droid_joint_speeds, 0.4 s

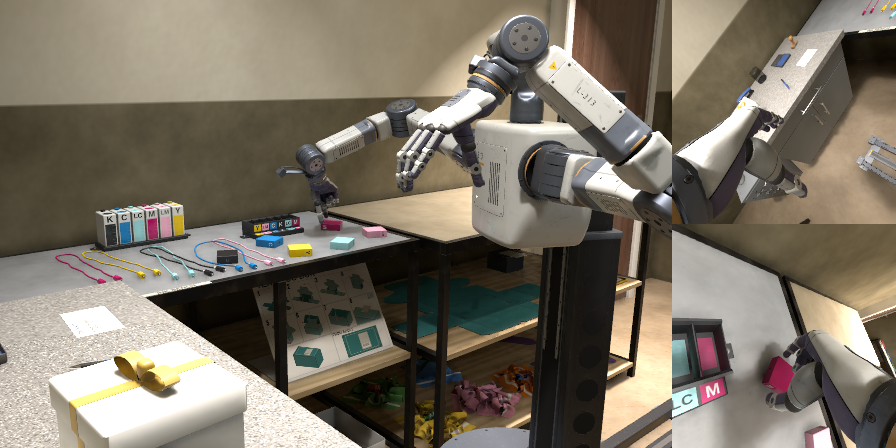R joints -47 110 27 92 78 -97 123, 416 -589 41, -16 7 -99, -35 -94 -1, 43, tips 15 7 124, 15 86 126, 6 43 74, -10 40 66, -22 39 60. L joints 98 88 -53 108 91 -97 20, 420 460 315, 0 0 -100, -100 0 0, 96, tips 15 12 123, 21 -106 124, 4 -106 125, -13 -107 122, -28 -104 102. Torso joints 577. Base. Camera 753 1340 458, -19 -96 -22, -98 19 0

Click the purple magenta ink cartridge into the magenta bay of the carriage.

[-0.13, 0.02, -0.03, -0.06, 0.01, 0.11, -0.02, 0.55, 0.000, 0.000, 0.000, 0.000, 0.000, 0.000, 0.000, 0.000, 0.000, 0.000, 0.000, 0.000, 0.000, 0.000, 0.000, 0.00, 0.00, 0.00, 0.00, 0.00, 0.00, 0.00, 0.00, 0.000, 0.000, 0.000, 0.000, 0.000, 0.000, 0.000, 0.000, 0.000, 0.000, 0.000, 0.000, 0.000, 0.000, 0.000, 0.000, 0.000, 0.000, 0.000]
